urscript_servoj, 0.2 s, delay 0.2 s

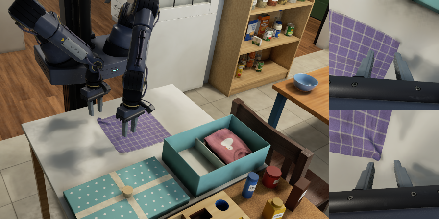R joints 13 52 30 126 -87 45 72, 359 -115 63, 8 -1 -100, 30 -95 4, 36. L joints -27 71 -4 64 -16 51 53, 565 -62 85, 5 -7 -100, 29 -95 8, 36. Torso joints 563. Base. Camera 1465 -562 945, -66 48 -58, 53 84 10
servoj([0.2183, 0.9035, 0.5273, 2.1971, -1.5120, 0.7792, 1.2651]) # right
rq_move(173) # right
servoj([-0.4626, 1.2344, -0.0674, 1.1192, -0.2777, 0.8848, 0.9169]) # left
rq_move(171) # left
set_torso([0.563])
set_base([0.000, 0.000, 0.0000])

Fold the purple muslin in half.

servoj([0.2269, 0.9324, 0.5164, 2.1560, -1.4509, 0.7681, 1.3789]) # right
rq_move(162) # right
servoj([-0.4840, 1.3812, -0.0329, 0.9092, -0.3138, 1.0089, 0.7712]) # left
rq_move(164) # left
